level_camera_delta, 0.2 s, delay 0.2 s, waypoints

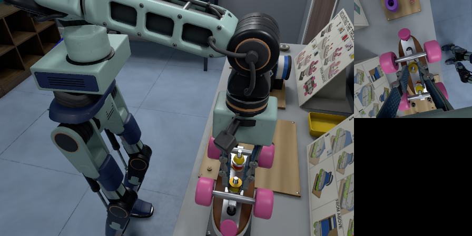R 99 442 353, 1 100 0, -96 1 27, 24. Base. Camera 684, -3 63 78, 100 4 0

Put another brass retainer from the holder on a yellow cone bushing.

R500501500500501500511 B500500500
